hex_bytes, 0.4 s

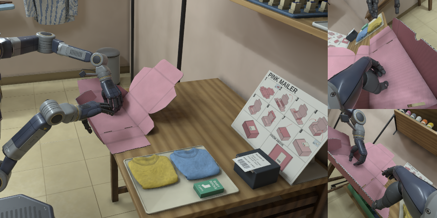R -224 717 1166, 34 87 37, 59 -50 64, 90, tips 15 -4 125, 21 100 126, 4 101 125, -12 100 122, -28 100 105. L -216 799 1407, -1 100 0, -60 0 80, 21, tips 15 -29 124, 21 -66 125, 5 -65 125, -13 -66 121, -28 -68 109. Base. Camera 1596, 3 49 87, 100 -5 0

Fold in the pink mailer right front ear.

7AF7CEA007F07EC82818F7FF7B37F68008087F48007E27FF8008008008008008007FC80D802800800800C737F380E800800800800800800800800800800800800800800800800
